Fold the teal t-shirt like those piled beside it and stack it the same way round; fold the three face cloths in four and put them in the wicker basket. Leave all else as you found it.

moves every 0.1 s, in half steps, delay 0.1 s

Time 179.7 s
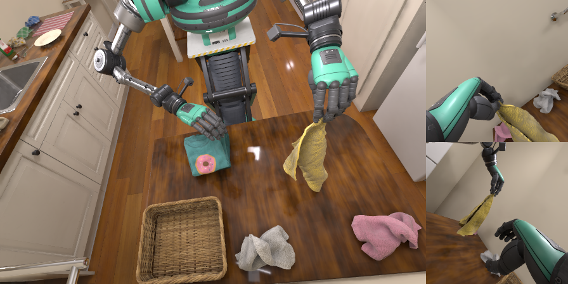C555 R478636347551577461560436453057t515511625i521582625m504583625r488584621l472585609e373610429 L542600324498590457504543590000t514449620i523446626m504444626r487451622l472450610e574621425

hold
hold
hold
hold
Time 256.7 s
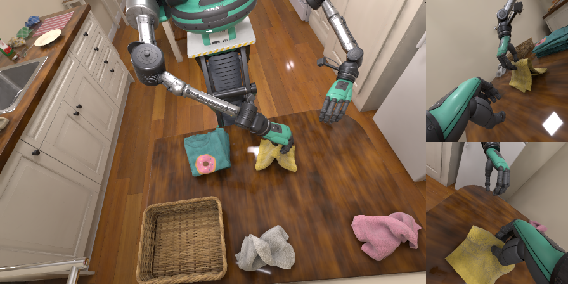C555 R528672353499600500600501497005t516542622i520562626m504561625r487556622l472557609e434589382 L574670375475588460548547574028t515475624i521432625m504432626r487431621l472429610e587614489

R498452498500502500500e486468490
R498452498500504500500e486470492
R498458498502506500500e489470494
R498460498500510500500e491466494
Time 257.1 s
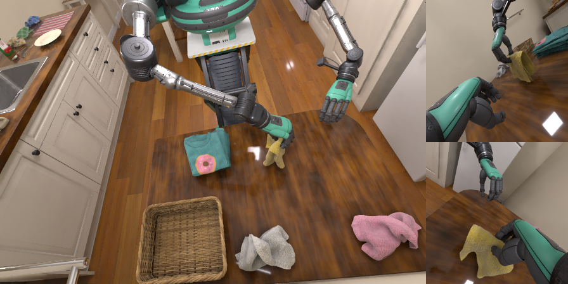C555 R527662352500600500600500495005t516542622i520562626m503561625r487556622l472557609e431582380 L574670375475588460548547574028t515475624i521432625m504432626r487431621l472429610e587614489

R495464495500518500500m501489495
R492466491500522500500
R489468488500522500500
R485470487500522500500
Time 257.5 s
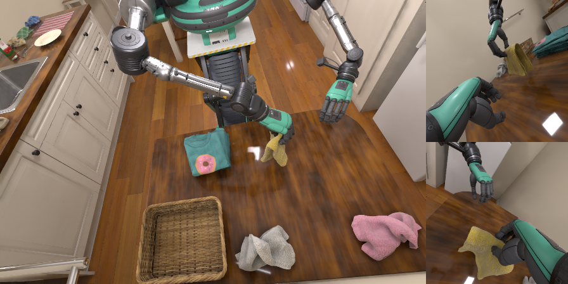C555 R526654351500600500599500484005t516542622i520562626m504561625r487556622l472557609e428574379 L574670375475588460548547574028t515475624i521432625m504432626r487431621l472429610e587614489

R483474485500522500500
R482476483500522500500
R484478483500520500500e492470500
R482480483500518500500e490468502
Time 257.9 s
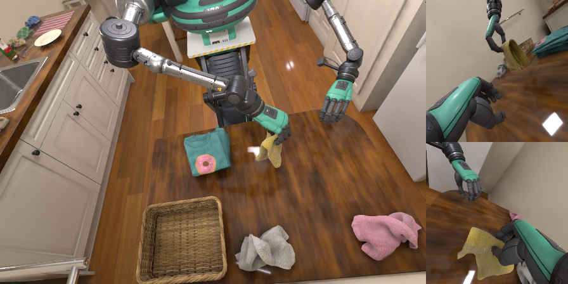C555 R523649348500600500595500468005t515542622i520562626m504562625r487556622l472557609e425567378 L574670375475588460548547574028t515475624i521432625m504432626r487431621l472429610e587614489

R482482483500516500500
R485482485500514500500
R488490488500512500500
R490490490500510500500
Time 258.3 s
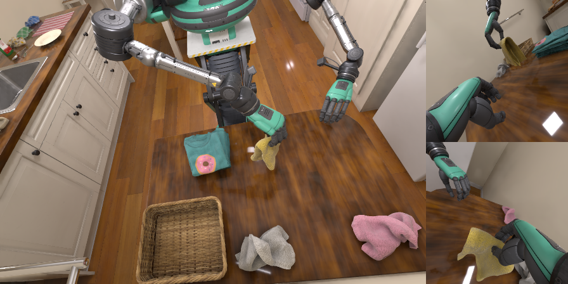C555 R519645344500600501590500457005t515542622i520562626m504562625r487556622l472557609e424562379 L574670375475588460548547574028t515475624i521432625m504432626r487431621l472429610e586614489

R495494493
hold
hold
hold
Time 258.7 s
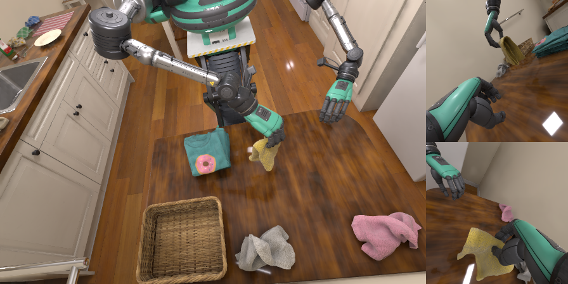C555 R518644343500600501588500453005t515542622i520562626m504562625r487556622l472557609e423561379 L574670375475588460548547574028t515475624i521432625m504432626r487431621l472429610e586614489

hold
hold
hold
hold
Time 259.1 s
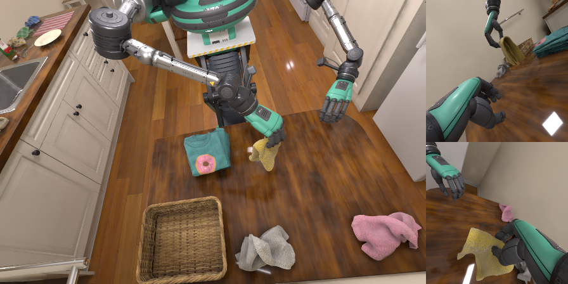C555 R518644343500600501588500453005t515542622i520562626m504562625r487556622l472557609e423561379 L574670375475588460548547574028t515475624i521432625m504432626r487431621l472429610e586614489

hold
hold
hold
hold
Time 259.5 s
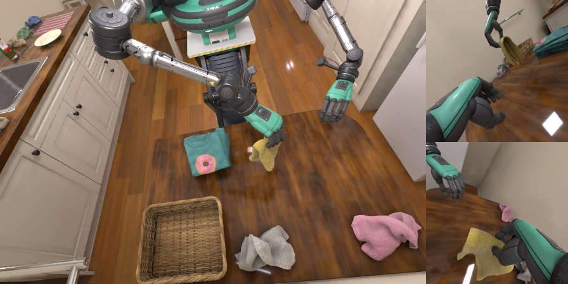C555 R518644343500600501588500453005t515542622i520562626m504562625r487556622l472557609e423561379 L574670375475588460548547574028t515475624i521432625m504432626r487431621l472429610e586614489

hold
R491494496498504498500 L497494496
R484490491497508496500 L492488491500498500500
R477488486497510496500 L489482486
R475490485495510497500 L489482486500496500500
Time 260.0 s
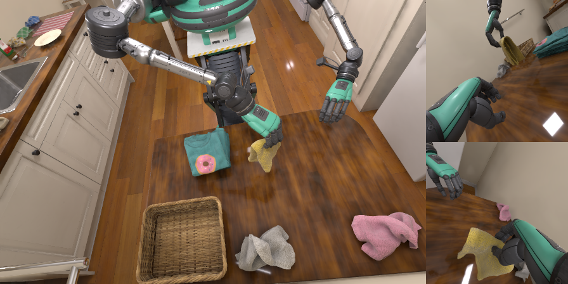C555 R516643342501600499587498450005t515542622i520562626m504562625r487556622l472557609e421560379 L573669374475588460547547574028t515475624i521432625m504432626r487431621l472429610e587613488

R474488483495510495500 L489480484500496500500
R472484481495512495500 L486478482500496500500
R470482479495514495500e469488506 L486476478500496500500
R467484478493514493500e469492506 L483476477500496500500
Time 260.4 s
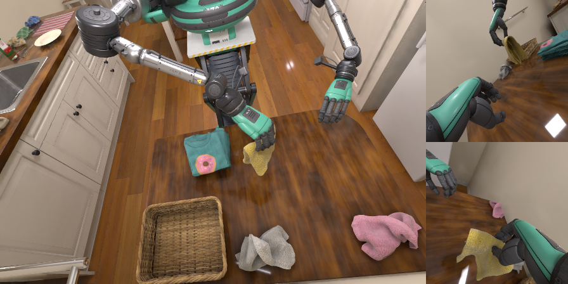C555 R510640338504600495582494443005t515542622i520562626m504562625r487556622l472557609e416559380 L570664370476588460545547576028t515475624i521432625m504432626r487431621l472429610e589612487

R465484476493514493500 L483474475500496500500
R462482473493516493500 L481472475500496500500
R460482471493518493500 L481472473500494500500
R460484471492518491500 L478472472500494500500e533468471
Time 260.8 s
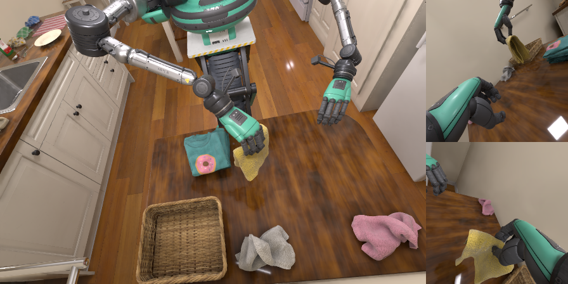C555 R503636332509599489575487435005t515542622i520562626m504562625r487556622l472557609e408558382 L566659365477588459543547577028t515475624i521432625m504432626r487431621l472429610e594608483

R457484469492518491500 L478470470500494500500e536462465
R457484469492518491500 L477472468500494500500e537456458
R457484468492518491500 L475472466500494500500e531464457
R457488468492518491500 L475474466500494500500e517482462
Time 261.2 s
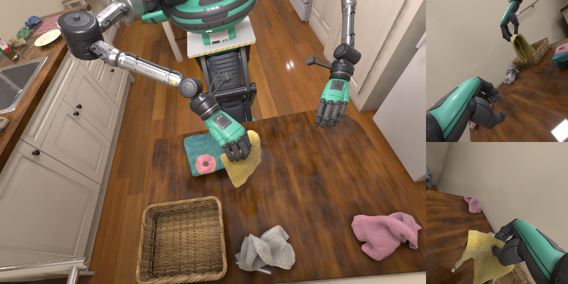C555 R494633325513598483564478427005t514542622i520562626m504562625r487556622l472557609e400561384 L562653358479589458540546579028t515475624i521432625m504432626r487431621l472429610e601600476

R455490466492520491500 L473474466498494502500e497516474
R454488464490520492500 L473472464498494502500e477548484
R455494466488520492500 L473474464500494500500
R455494466484518493500 L472476463500494500500t500501500i500499500m500499500r500499500l500499500
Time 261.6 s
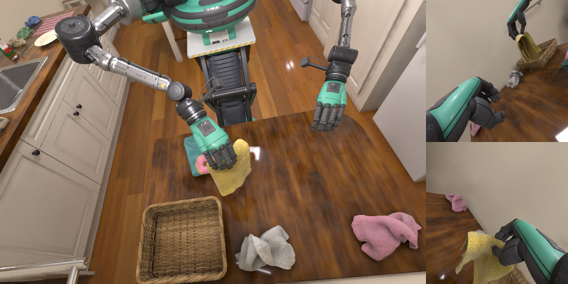C555 R485631318516595475552470420005t514543622i520562626m504562626r487557622l472557609e393565387 L556648351480588457536547581028t515475624i521432625m504432626r487431621l472429610e601603470

R456494464482516493500 L472478463500494500500
R456494464483516495500 L472478463
R456496464483516495500 L470478461498496500500t500501500
R456496464483516495500 L470480461498496500500t500501500i500499500m500499500r500499500l500499500
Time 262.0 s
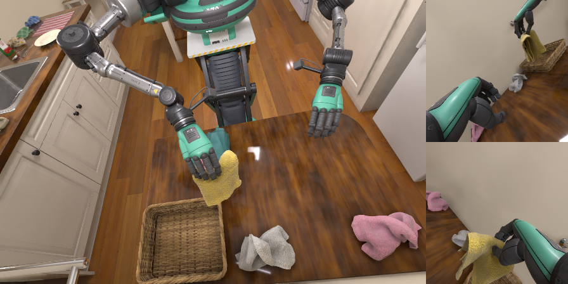C555 R476630310516591462541459419005t514543622i520562626m504562626r487557622l472557609e388571390 L550643343482588457533547582030t515475624i521431625m504431626r487430622l472428610e595614464

R458496463483516495500e490524510 L470480461498496500500
R458496463482516493500e493522507 L470478463498496500500t500501500l500499500
R461496465482516493500 L468480463498496500500
R461498465483516495500 L470484463498496500500t500501500i500499500m500499500r500499500l500499500
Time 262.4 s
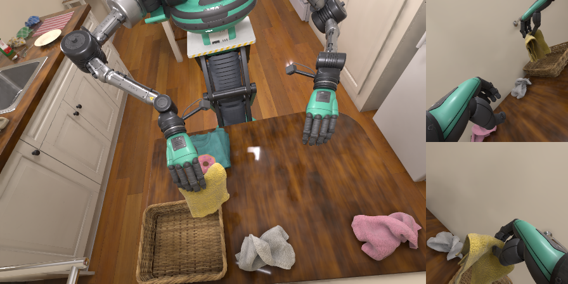C555 R467629301514585449529447420004t514543621i520562626m504562626r487557622l472557609e386576392 L544639334483588455530548582032t515476624i521430625m504430626r487429622l472427610e588620455

R463498464483516495500 L470484463498496500500
R463498466485514495500t506528485 L472484463498496500500t501501500l500499500
R465498468485514495500 L473484464498496500500
R467498468485514497500 L473488466t500501500i500499500m500499500r500499500l500499500
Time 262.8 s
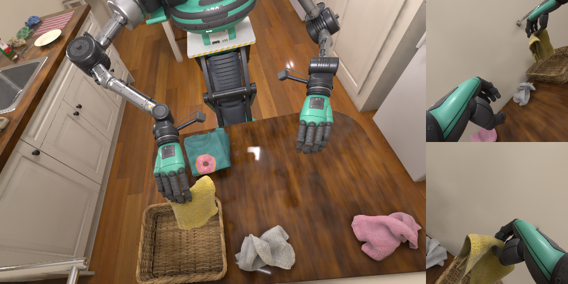C555 R459628293511578438519438424004t513543621i520562626m504563626r487557622l472557609e385581394 L538636326484587454528549583033t515477624i521429626m504429626r487428622l472427610e581625447

R470500469487512496500 L474488468500496500500t500501500
R472498471487512496500 L476490470500496500500t500501500
R472500473487512496500e511514496 L476490472498496500500
R475500476487510496500e509508496 L479492474
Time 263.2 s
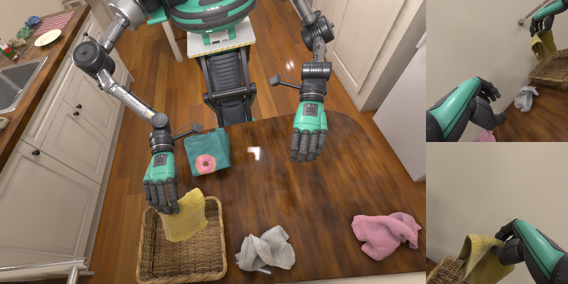C555 R452628286507572431511430429004t513543621i520563626m504563626r487557622l472557609e386585394 L533633319485587453526549583035t515478624i521428626m504428626r487428622l472426610e575627439

R477498478489510496500e509510496 L481492475498498500500
R480498479491510496500 L483494477t500501500l500499500
R482500481491508498500 L484494479498498500500
R485500485492506500500 L486494482
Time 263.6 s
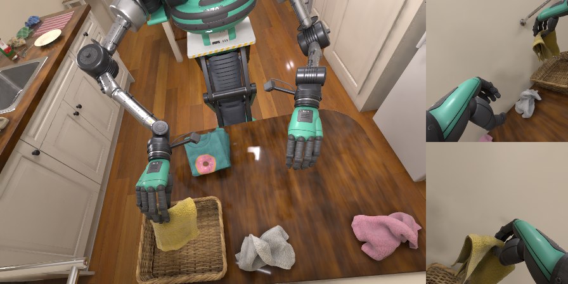C555 R447628281504566425504425434004t513544621i520563626m504563626r487557622l472557609e389587393 L529632314486587452524550583036t515478624i521428626m504428626r487427622l472425610e570628433

R492500491496504499500 L490496492
L498498498
hold
hold
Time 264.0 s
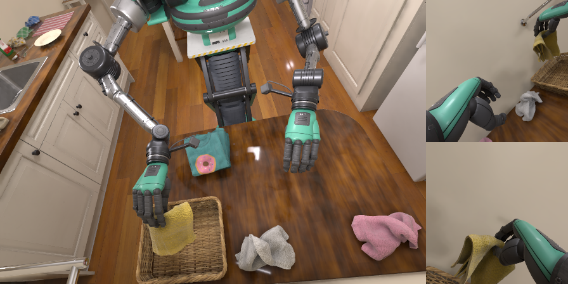C555 R446628279503564424502423436004t513544621i520563626m504563626r487557622l472557609e390589393 L527632312486587452524550583036t515479624i521428626m504428626r487427622l472425610e568628431

hold
hold
hold
hold
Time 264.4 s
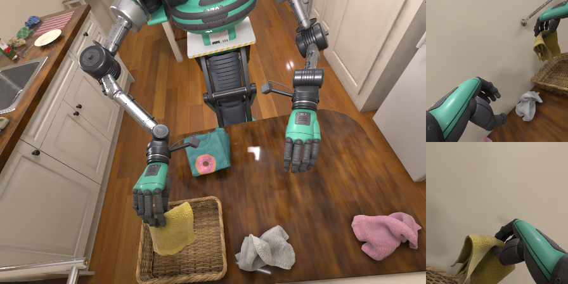C555 R446628279503564424502424436004t513544621i520563626m504563626r487557622l472557609e390589393 L527632312486587452524550583036t515479624i521428626m504428626r487427622l472425610e568628431

hold
hold
hold
hold
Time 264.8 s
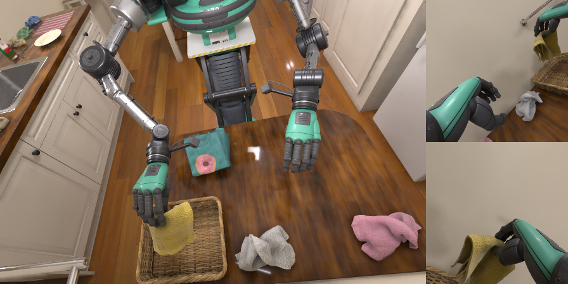C555 R446628280503564424502423436004t513544621i520563626m504563626r487557622l472557609e390589393 L527632312486587452524550583036t515479624i521428626m504428626r487427622l472425610e568628431

hold
hold
hold
R500498500504500499500
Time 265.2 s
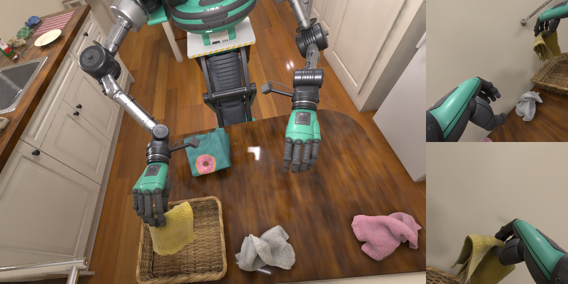C555 R446628279503564424502424436004t513544621i520563626m504563626r487557622l472557609e390589393 L527632312486587452524550583036t515479624i521428626m504428626r487427622l472425610e568628431

R500498498510500500500
R497496496515500501500
R499496496516500501500
R499496496518500501500
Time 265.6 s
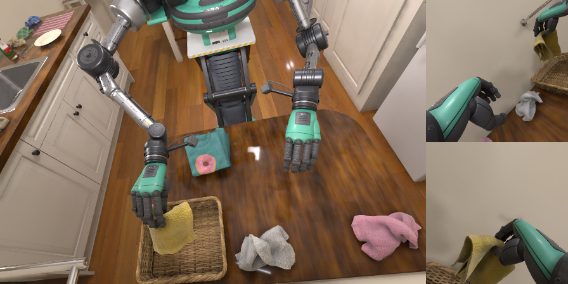C555 R445628279502570429502429430004t513543621i520562626m504563626r487557622l472557609e390587392 L527632312486587452524550583036t515479624i521428626m504428626r487427622l472425610e568628431

R499496496520500500500
R499496496525500501500l500499500
R499496496527500501500
R499496494527500501500e511460486
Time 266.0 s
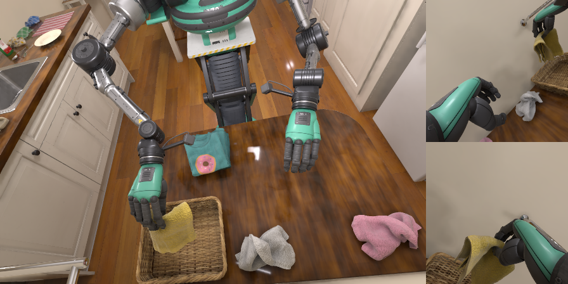C555 R445628279502581441503441419005t513543622i520562626m504563626r487557622l472557609e390582391 L527632312486587452524550583036t515479624i521428626m504428626r487427622l472425610e568628431

R497496494527500501500
R499494494527500501500
R499498494529500501500t506529484
R497496494529500501500
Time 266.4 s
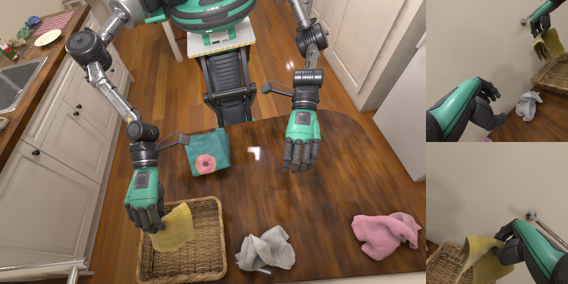C555 R445628278502591458503458410005t513542622i520562626m504562626r487557622l472556609e393575388 L527632312486587452524550583036t515479624i521428626m504428626r487427622l472425610e568627431

R499496494529500501500
R499496494527500501500
R499498496527500501500
R499498496525500501500
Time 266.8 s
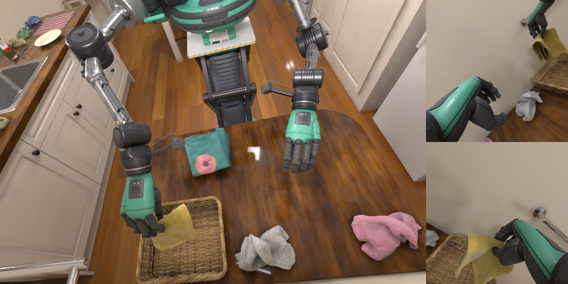C555 R444627277501597476504476403005t513542622i520561625m504562625r487557622l472556609e398570385 L527632312486587452524550583036t515479624i521428626m504428626r487427622l472425610e568627431

R499498496523500502500
R499498494520500500500
R499500496518500501500
R500500498516500501500
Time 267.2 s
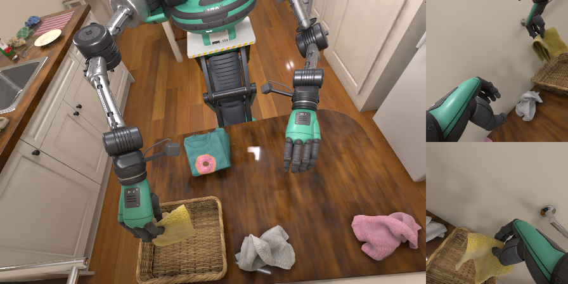C555 R444627276501600492504492400005t513542622i520561625m504562625r487557622l472556609e406569382 L527632312486587452524550583036t515479624i521428626m504428626r487427622l472425610e568627431

R500498498513500502500
hold
R500498500502500500500
hold
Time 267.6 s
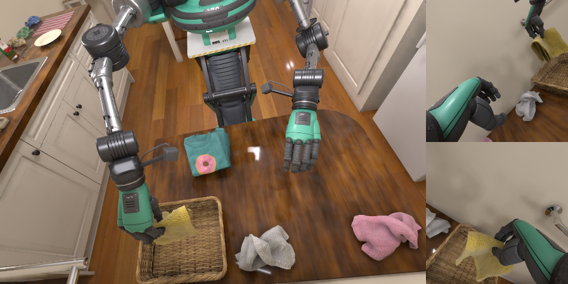C555 R444627276500600500504500400005t513541622i520561625m504562625r487557622l472556609e413570380 L527632312486587452524550583036t515479624i521428626m504428626r487427622l472425610e568627431

hold
hold
hold
hold
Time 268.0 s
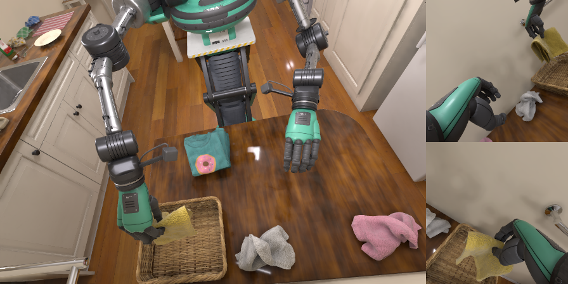C555 R444627276500600500504500400005t513541622i520561625m504562625r487557622l472556609e413570380 L527632312486587452524550583036t515479624i521428626m504428626r487427622l472425610e568627431

hold
hold
hold
hold
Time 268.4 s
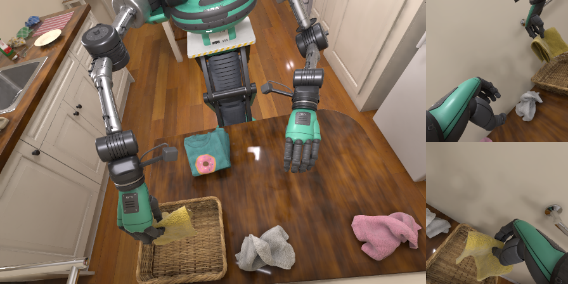C555 R444627276500600500504500400005t513541622i520561625m504562625r487557622l472556609e413570380 L527632312486587452524550583036t515479624i521428626m504428626r487427622l472425610e568627431

hold
hold
hold
R500500502
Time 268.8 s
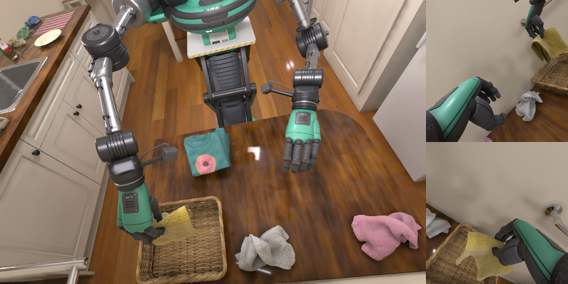C555 R444627276500600500504500400005t513541622i520561625m504562625r487557622l472556609e413570380 L527632312486587452524550583036t515479624i521428626m504428626r487427622l472425610e568627431

R500506502 L500506500
R500520500e498534498 L500520500e500518500
R500536500e496564499 L500536500e502536498
R498554500e493582497 L500552500502500500500e502550498
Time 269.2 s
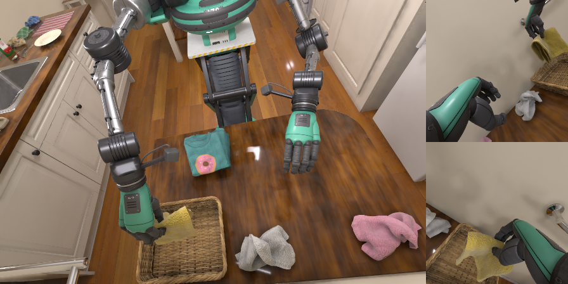C555 R444630276500600500504500400005t513541622i520561625m504562625r487557622l472556609e412572380 L527635312486586452524550583036t515479624i521428626m504428626r487427622l472425610e568628431

R500552498502500500500e495578497 L500552498e502548500
R500548498e495570497 L500546500e504546499
R500542500e493566497 L500542502e504546499
R500538502e491564498 L500540502e504546497
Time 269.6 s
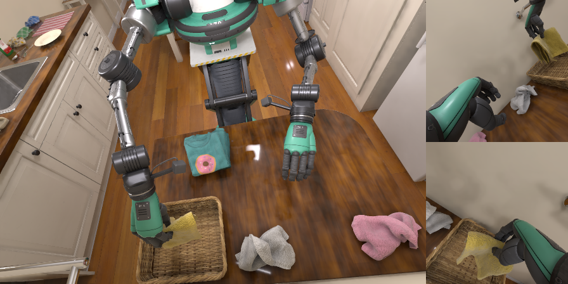C555 R444642276500600501504501400005t513541622i520561625m504562625r487557622l472556609e411589379 L527646312486587453524550584036t515479624i521428626m504428626r487427622l472425610e569639431

R500542502e491564498 L500540500e504546497
R500540500e493564495 L500538500e503546495
R500542500e493568497 L500540500e504546497
R500538500e495570497 L500538500e504546497
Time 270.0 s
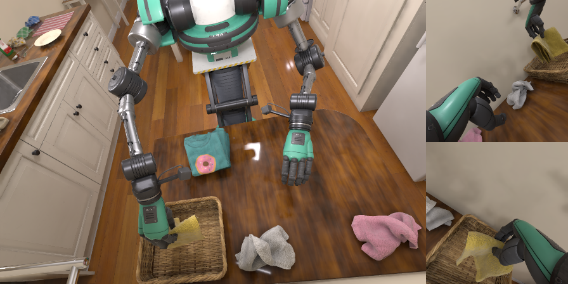C555 R444651276500600501504501400005t513541622i520561625m504562625r487557622l472556609e410603379 L527655312486587453524550584036t515479624i521428626m504428626r487427622l472425610e569649431

R500528500e495568497 L500528500e505544493
R500512502498500500500e499556496 L500514500e507534493
R500498502e502530500 L500500502e503514495
Le502500500
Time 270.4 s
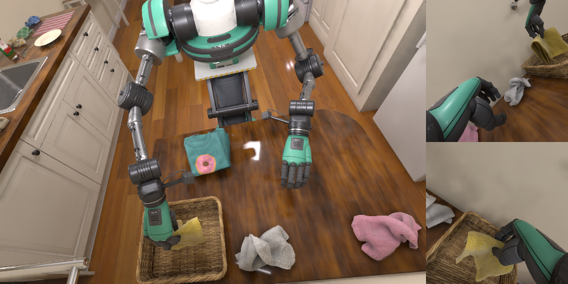C555 R444656276500600500504500400005t513541622i520561625m504562625r487557622l472556609e409617378 L527660312486587452524550583036t515479624i521428626m504428626r487427622l472425610e570658429

hold
hold
hold
R501504504
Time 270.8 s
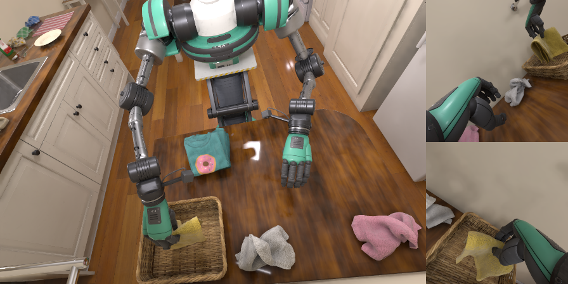C555 R444655276500600500504500400005t513541622i520561625m504562625r487557622l472556609e409618378 L527659313486587452524550583036t515479624i521428626m504428626r487427622l472425610e571658429

R502504512
R503506518
R506506519
R508506521
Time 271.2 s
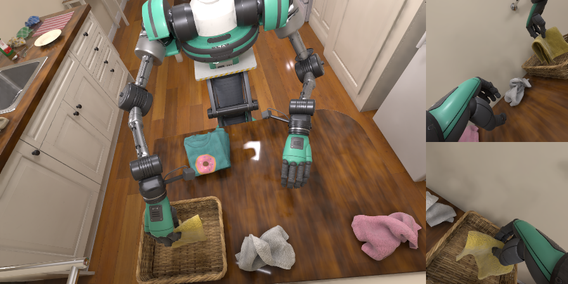C555 R444656279500600500504500400005t513541622i520561625m504562625r487557622l472556609e407619379 L527659312486587452524550583036t515479624i521428626m504428626r487427622l472425610e571658429

R506508523502502502500
R505508526
R507508527
R507508527 L500500500
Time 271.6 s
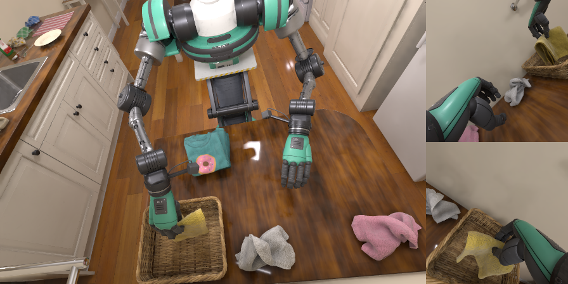C555 R446657284500600500503500400005t513541622i520561625m504562625r487557622l472556609e404622381 L527660312486587452524550583036t515479624i521428626m504428626r487427622l472425610e571658429

R505508527
R505508527
R503508528
R503508526
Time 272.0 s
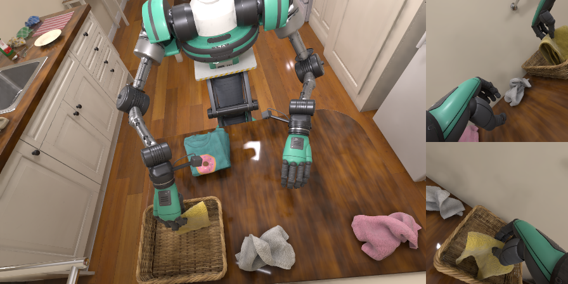C555 R447659290500600500503500400005t513541622i520561625m504562625r487557622l472556609e401624384 L527660312486587452524550583036t515479624i521428626m504428626r487427622l472425610e571658429

R503508526
R503506524
R502506522
R501506518
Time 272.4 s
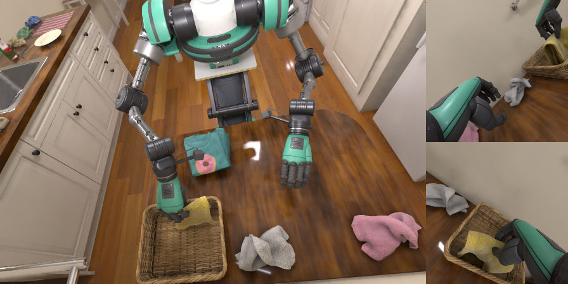C555 R448661295500600500503500400005t513541622i520561625m504562625r487557622l472556609e397627387 L527660312486587452524550583036t515479624i521428626m504428626r487427622l472425610e571658429

R501506516
R501504514
R500504512
R500502508
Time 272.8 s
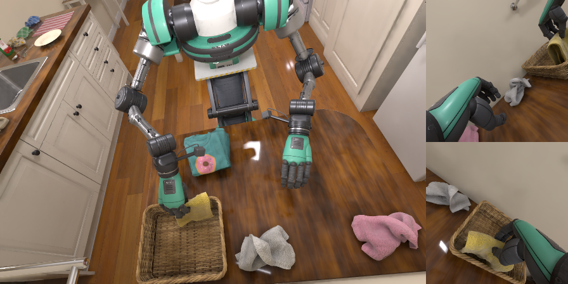C555 R448662298500600500503500400005t513541622i520561625m504562625r487557622l472556609e395628388 L527660312486587452524550583036t515479624i521428626m504428626r487427622l472425610e571658429

hold
hold
hold
hold
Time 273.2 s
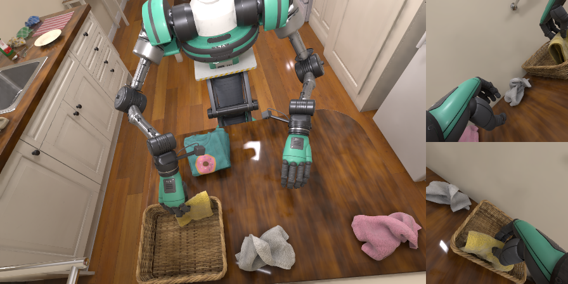C555 R448662299500600501503501400005t513541622i520561625m504562625r487557622l472556609e395628389 L527660312486587452524550583036t515479624i521428626m504428626r487427622l472425610e571658429

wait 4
R500504498
R501510494
R500514490
R500514488498500500500
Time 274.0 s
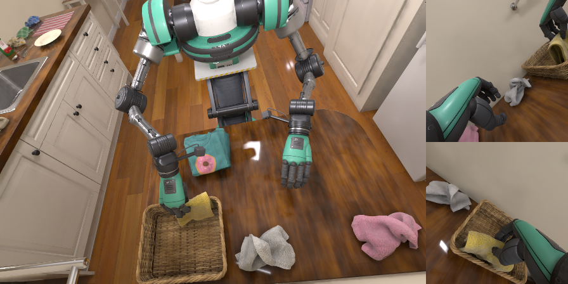C555 R448663298500600501503501400005t513541622i520561625m504562625r487557622l472556609e395629389 L527660312486587452524550583036t515479624i521428626m504428626r487427622l472425610e571658429

R502514487
R501514485
R502512481
R501512475
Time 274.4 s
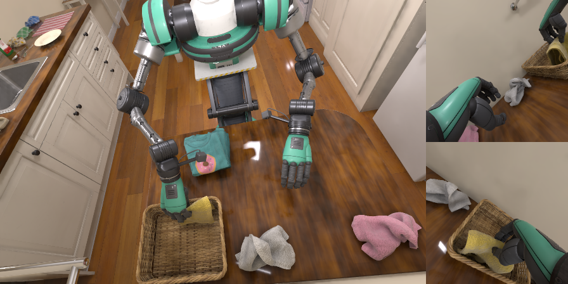C555 R448666295500600500503500400005t513541622i520561625m504562625r487557622l472556609e397629388 L527660312486587452524550583036t515479624i521428626m504428626r487427622l472425610e571658429

R501512473
R501510471
R501510471
R501514473
